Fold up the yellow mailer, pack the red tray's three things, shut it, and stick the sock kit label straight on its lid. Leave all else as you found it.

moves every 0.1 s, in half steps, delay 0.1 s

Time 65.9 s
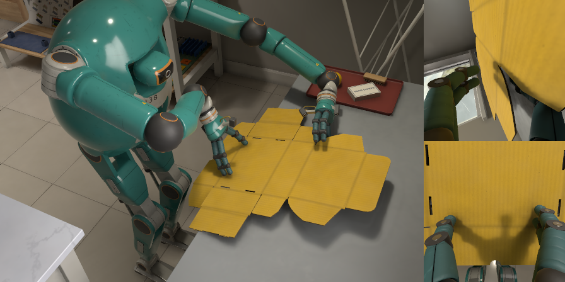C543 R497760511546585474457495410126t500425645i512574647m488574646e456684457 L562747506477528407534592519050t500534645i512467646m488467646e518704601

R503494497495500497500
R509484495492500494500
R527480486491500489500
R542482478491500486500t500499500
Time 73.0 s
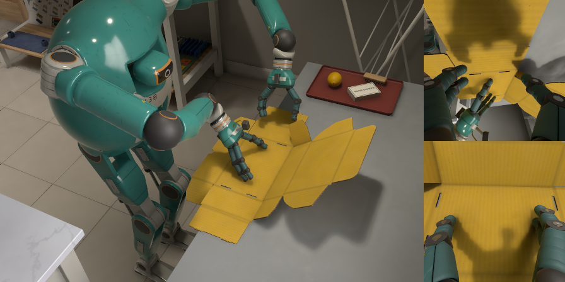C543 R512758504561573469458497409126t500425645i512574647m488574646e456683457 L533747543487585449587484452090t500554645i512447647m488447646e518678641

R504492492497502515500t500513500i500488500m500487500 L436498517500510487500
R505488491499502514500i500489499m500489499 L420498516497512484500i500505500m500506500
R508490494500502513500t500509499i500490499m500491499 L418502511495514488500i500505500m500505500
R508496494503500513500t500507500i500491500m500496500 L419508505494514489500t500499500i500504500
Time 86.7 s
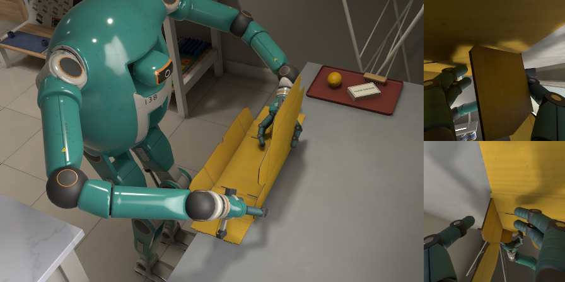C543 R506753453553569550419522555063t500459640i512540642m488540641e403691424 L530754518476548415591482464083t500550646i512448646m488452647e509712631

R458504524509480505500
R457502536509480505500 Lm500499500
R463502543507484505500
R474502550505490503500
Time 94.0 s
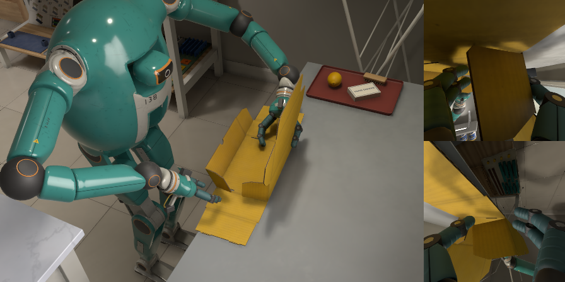C543 R476757469560573532435522573062t500459640i512540642m488538641e384678420 L530754518476548415591482464083t500551646i512450645m488452647e509712631

R469520437478502492500
R469518440481510492500
R469516443484520490500
R475514454487524487500
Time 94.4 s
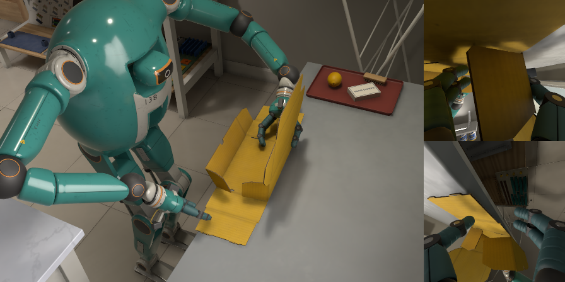C543 R468761455566574517440537571064t500459640i512540642m488540642e373677421 L530754518476548415591482464083t500551646i512450645m488452647e509712631

R484516464490522488500
R490516472491520486500e440570531
R493512479494514492500e447564530
R495506488497508497500e473530517
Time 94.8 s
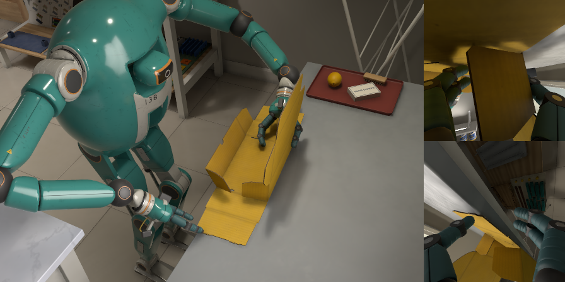C543 R464764447574568500456547577064t500459640i512540642m488540642e360687426 L530754518476548415591482464083t500551646i512450645m488452647e509712631

R502502496
L501532504501500492500
hold
hold
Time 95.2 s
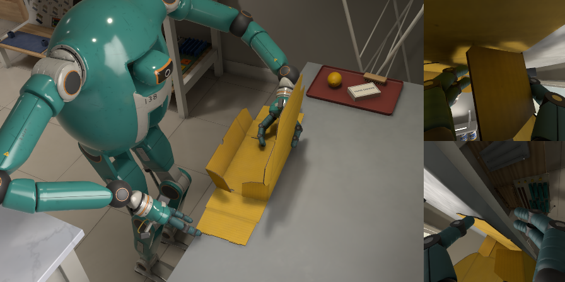C543 R464765446574567498458548577064t500459640i512540642m488540642e357691428 L530754518476547415591482464083t500551646i512450645m488452647e509712631

hold
R530500514496494493500 Lt500499500
R558498530493488485500e514572517 Lm500499500
R569500534495492488500e525586524 Lt500501500m500498500
R562500532e533574522
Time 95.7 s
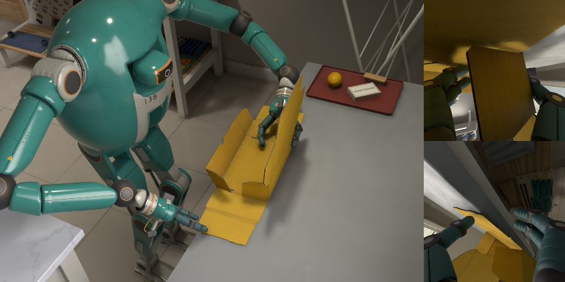C543 R468764448577564499458551575064t500459640i512540642m488540642e358698430 L530754518476547415591482464084t500551645i512450645m488452647e509712631

R543492521e526546515 Lm500498500
R518490509502498499500e505522509
R500478497503494485500e475508513 Lt500499500i500499502
R492468491506490472500e453502518
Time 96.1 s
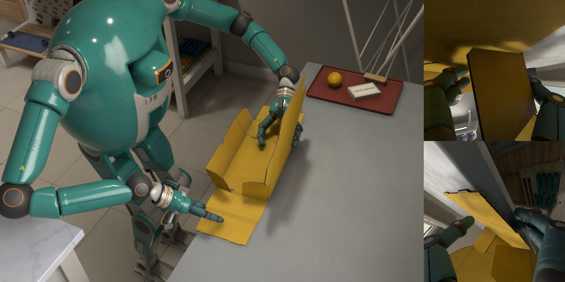C543 R479763454579561501458554573064t500459640i512540642m488540642e363709433 L530754518476547415591482464086t500553645i512450645m488450647e509713631

R489464478507490471500e453488513 Lt500498500
R489464468508494475500e467474501 Li500498502
R495460468509494477500e478466492
R499458477511494478500m500498499e488468489
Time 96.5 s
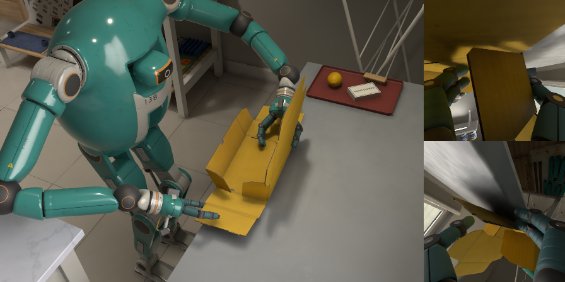C543 R477755450589544508465558573065t500459640i512540642m488542642e354707435 L530754518476547415591482464086t500553645i512450646m488449647e509712631

R508456491510494481500 Li500497502
R514460504510492484500m500496499
R521470522505490491500 Lt500498501
R524484535499486496500
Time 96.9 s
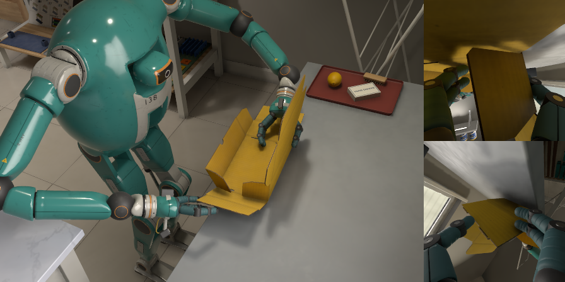C543 R478745448594529516469558576065t500459640i512540642m488541641e353700433 L530754518476548415591482463086t500553645i512450647m488449647e509712631

R526492541490482498500m500498500 L497534503i500497501
R527498542480480498500 Lt500497500
R527502545472478500500m500501501 Li500497501
R527506545464476504500m500502501
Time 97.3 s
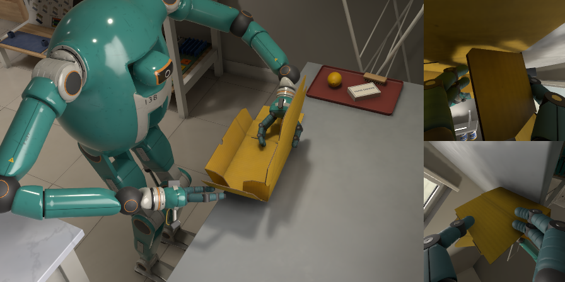C543 R483742456592528526462564566063t500459640i512540642m488537640e360698429 L530754518476548415591482464086t500553646i512450647m488449647e509712631

R523506541460474505500m500503501e549478481
R518508534458474503500m500503501e546476483 Li500496501
R514510533457474504500m500504501e546474483
R516510529458478503500e545476486
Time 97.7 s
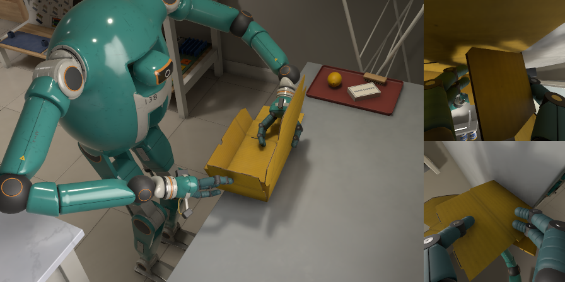C543 R488743466586539533450579537063t500459640i512540642m488538641e370694425 L530754518476548415591482463085t500552646i512450647m488449647e509712631

R510506515476486502500m500501500e528486493
Re510494497
R500502500498500501500 Li500496501
Rt500501500 Lt500499500
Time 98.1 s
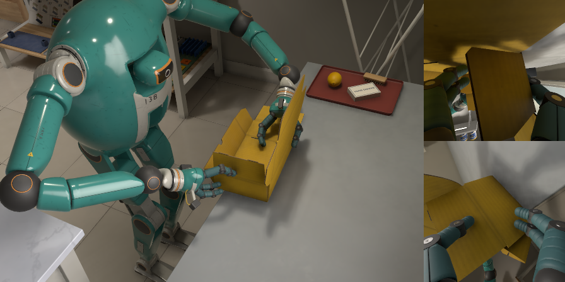C543 R489744470582547534446583515065t500458640i512540642m488541642e377691423 L530754518476547415591482464085t500552646i512450647m488449647e509712631

R503500500
Li500495501
hold
R503502500
hold
R503502500
hold
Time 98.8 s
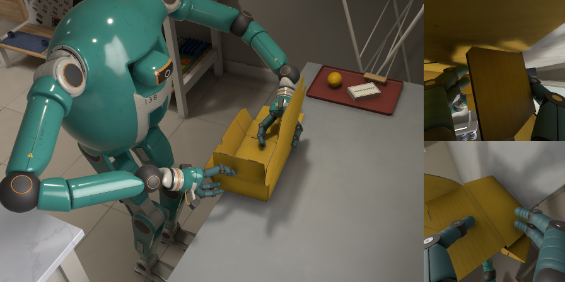C543 R489744470582547533446583515064t500459640i512540642m488540642e376691423 L530754518476548415591482463085t500552646i512450647m488449647e509712631

Li500494501
hold
R503502503494500502500
R504502507484504506500 Li500494500
R505500509478506508500
R505498509478508508500
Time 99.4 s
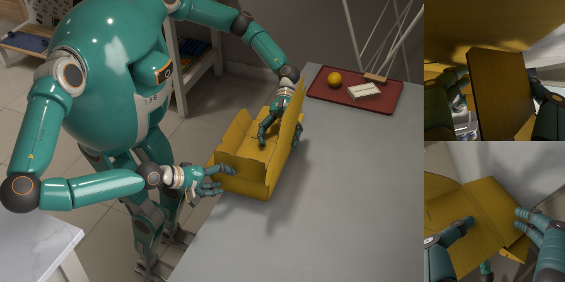C543 R489744471581550530445583511064t500459640i512540642m488540642e376694424 L530754518476548415591482463085t500552646i512450647m488449647e509712631

R506498511477508506500e519522505
R506498511475508508500 Lt500499500i500494501
R506498511476502509500 L498534504
R507500515478490511500
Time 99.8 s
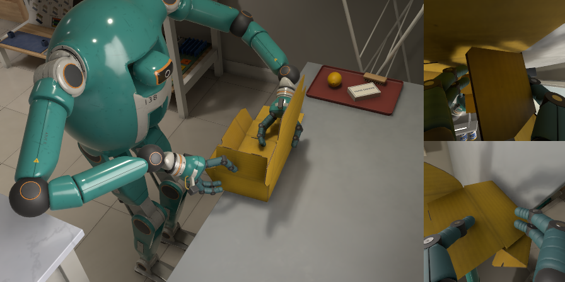C543 R490744472580558515441581500064t500460640i512540642m488540642e380699425 L530754518476547415591482464085t500552646i512449646m488449647e509712631

R507502515481486515500t500499501 Li500493501
R503508513490492519500
R500512510498498523500
R498512504502504524500t500499500 Lt500500499
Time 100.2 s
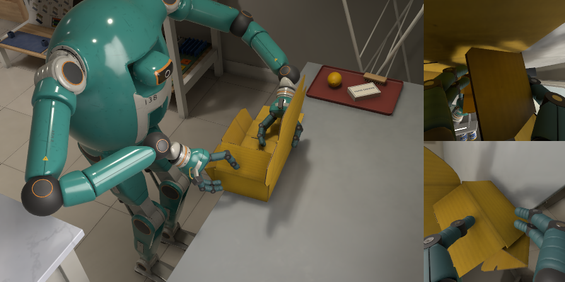C543 R490744475573568511434574487064t500459640i512540642m488540642e388696424 L531754518476547415591482464086t500552646i512449646m488449647e509712631

R498512501502504519500
Rt500502500
Rt500503500 Lt500499500
Rt500504500 Lt500499501
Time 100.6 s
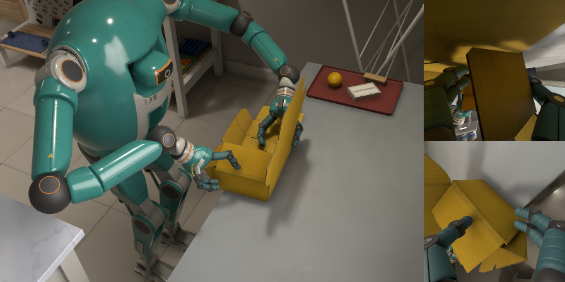C543 R490745475565575510426566489068t500456640i512540642m488540642e392695423 L530754518476547415591482464086t500552645i512450646m488449647e509712631

Rt500505500
hold
Rt500505500 Li500492501
Rt500506500
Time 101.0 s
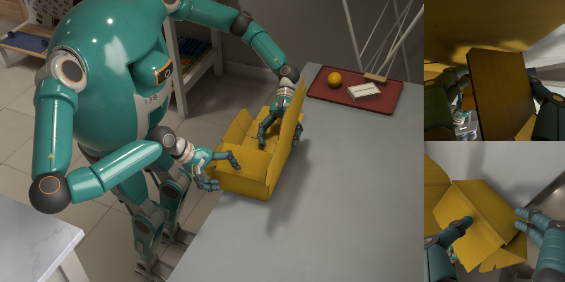C543 R490745475565575510426566489067t500456640i512540642m488540642e392695423 L530754518476547415591482464086t500553645i512449646m488449647e509713631

hold
hold
Rt500506500
hold
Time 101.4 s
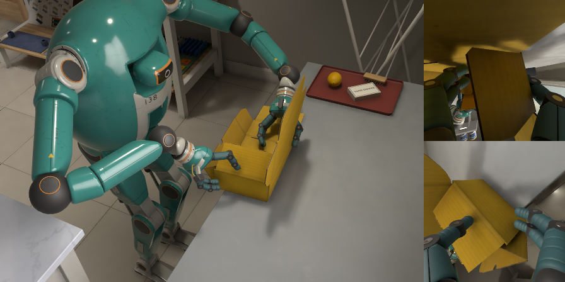C543 R490745475565575510426566489066t500457640i512540642m488540642e393695423 L531753518476547415591482464086t500552645i512449647m488449647e509712631

hold
hold
R493506498499500514500t500498506i500508505m500508505
R487500497499502524500t500491506i500516505m500514504 Lt500498501
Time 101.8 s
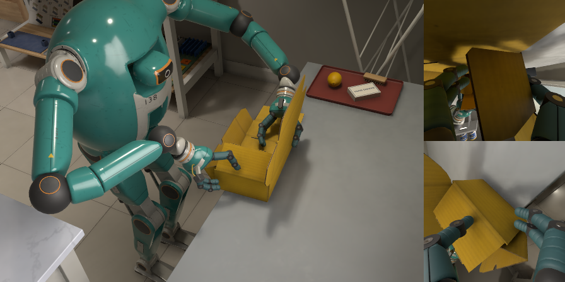C543 R490745475565575510426566489066t500457641i512540642m488540642e393695423 L531753518476547415591482464086t500552645i512449647m488449647e509712631

R490500498502504527500t500489506m500514504
R494502499506508526500t500488503m500508501e533478499 Lt500498500
R494502505512510524500t500492501 Li500492500
R495502507514512520500t500495499
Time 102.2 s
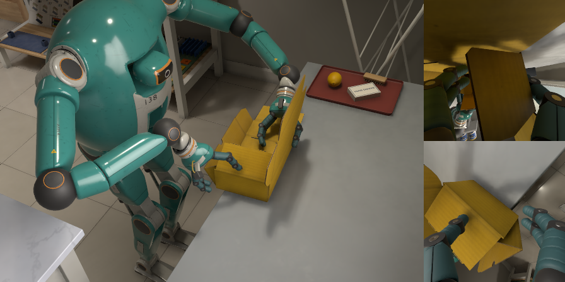C543 R487744475553584509416553493094t500445647i512555647m488555647e398690423 L531753518476547415591482464086t500552646i512449647m488449647e509712631

R495506509517516514500t500497499
R496508511519518508500t500498499
R499508511520518502500
R499510511519518498500t500502500
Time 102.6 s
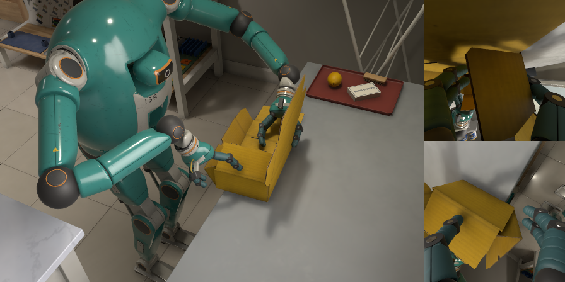C543 R485744477546588514411546506101t500438646i512556647m488556647e398690423 L531753518476547415591482464085t500552646i512449647m488449647e509712631

R502510512517518496500t500504500
R505508512515516496500t500505500
R504506507510510500500t500506500
R501506504506504501500t500507501
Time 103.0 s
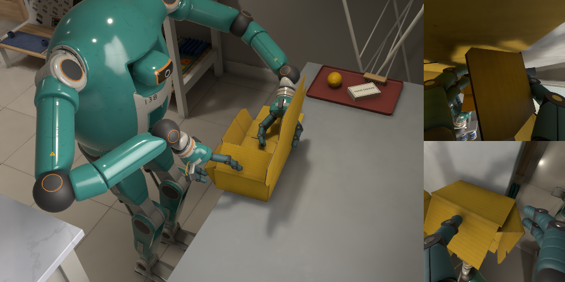C543 R485744480552583518416547526102t500437645i512556647m488556647e395694423 L531753518476547415591482464085t500552646i512449647m488449647e509712631

R501506502t500508501 Lt500499500
Rt500508501 Lt500499500
Rt500509501i500496500m500496500 Lt500500501
R501504502501498504500t500515501i500488500m500488500 Lt500501500
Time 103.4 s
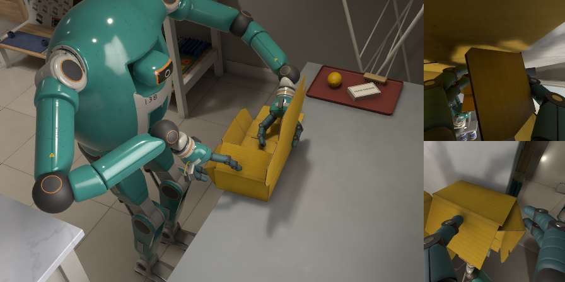C543 R485744480553583518417548529100t500438645i512556647m488556647e394694424 L531753518476547415591482464085t500552646i512449646m488449647e509712631

R503502500i500488499m500488499
R506502501500496503500i500490496m500501500 Lt500499500
R507502499498496504500t500511500 Lt500499500
R510504500498496507500t500510499i500498498
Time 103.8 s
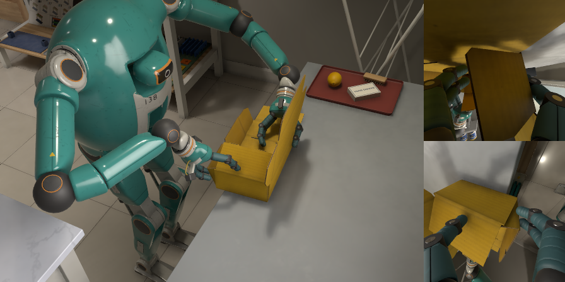C543 R486743480553583518416547528084t500445645i512543645m488549646e395694423 L531753518476547415591482464086t500553646i512449646m488449647e509712631

R511506501498494507500t500511497
R511508501498492507500t500511501i500491499m500487500 Lt500499500
R513510500498492507500t500524499i500481495m500475499
R511510501t500533496i500475493m500468497
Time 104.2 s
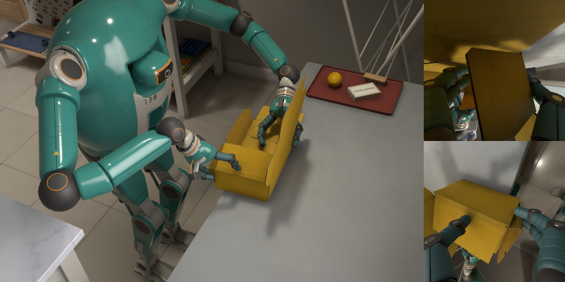C543 R488743479549585518414545523073t500453644i512537643m488549647e398693424 L531753518476547415591482464086t500552646i512449646m488449647e509712631

R508512501t500527496i500485495m500477498
Rt500519496i500494490m500483497
Rt500507499i500500492m500490498 Lt500498500
Rt500505490i500499492m500489488
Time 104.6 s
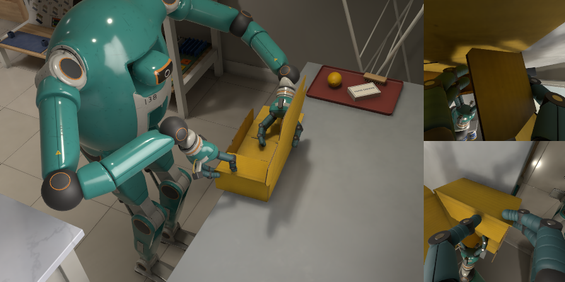C543 R489743480549585518413545521041t500470644i512519633m488537646e400693424 L531753518476547415591481464086t500553646i512449646m488449647e509712631

Rt500500492i500503498m500493489
R503508497500500503500t500497494i500504500m500497492
hold
R505506496t500497501i500503501m500500499
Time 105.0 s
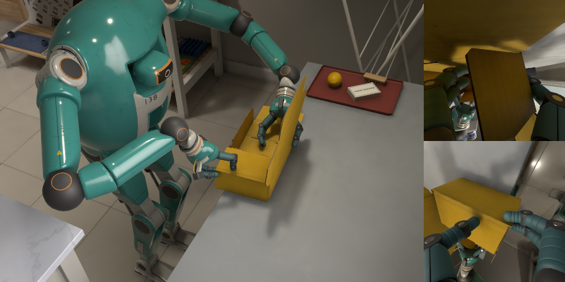C543 R489744480548586518413545521043t500468636i512522629m488533637e400693424 L531754518476547415591482464086t500552645i512449646m488449647e509712631

R505506496500500503500t500497501i500502501
R502506493494492505500t500497504i500506506m500502503
R501506489486482509500t500493507i500512511m500506507
R497504484479478507500t500491508i500519514m500506508
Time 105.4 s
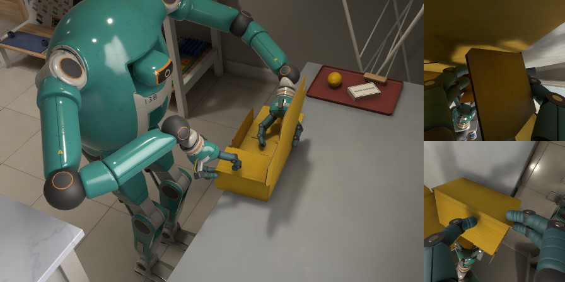C543 R489744479546587517411544515051t500463638i512527634m488536638e401693424 L531753518476547415591481464086t500552645i512449646m488449647e509712631

R496504485476476502500t500492506i500513510m500508507
R495506488479478497500i500510506
R500508490484482493500t500497500i500504502
R501510492485486491500t500502498
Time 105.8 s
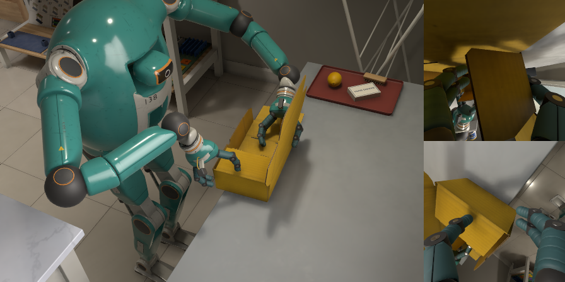C543 R487744477545589510411546493074t500454646i512545646m488545646e403690423 L531754518476547415591482464086t500552645i512449646m488449647e509712631

R502508493488488492500t500502497
R503506495493492495500t500503498
hold
Rt500502500 Li500492501
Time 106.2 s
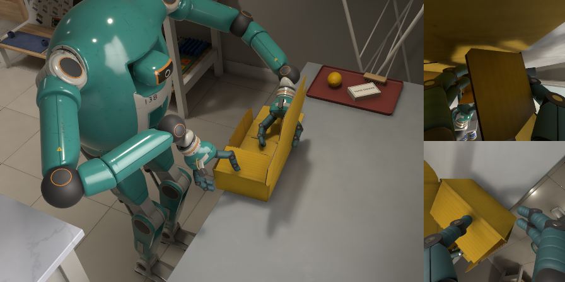C543 R488744475550587507415550483074t500454643i512545646m488546647e401690423 L531753518476547415591482464086t500552645i512449646m488449647e509712631

Rt500502501
Rt500506498i500496496m500496497 Lt500499500i500499501m500503500
R504508499498496494500t500511493i500488486m500488486 Lt500490500i500506500m500507500
R509510498497492487500t500515487i500487485m500487485 Lt500480499i500515500m500514500
R509510498496492485500i500489489m500489488e483504498 Lt500473497i500520499m500518499
R512508498494492484500t500508492i500492495m500491495 Lt500483499i500516501m500510500
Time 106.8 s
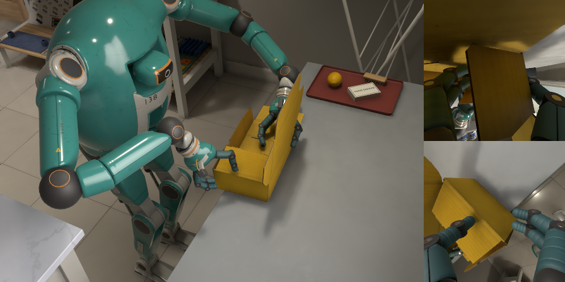C543 R488745475554584507418554480054t500462637i512533635m488534635e399691423 L530754518476547415591482463076t500547645i512451646m488456647e509713631

R516512500493488482500t500504497i500497499m500497499 Lt500487499i500514501m500503500
R520516502492484481500t500503499i500496500m500496500 Lt500493500i500506501m500496500
R520520502489480483500t500501503i500499500m500499500 Lt500496500i500504501m500494500
R521526501486478486500i500494498m500494498 Lt500498500i500502501m500493500
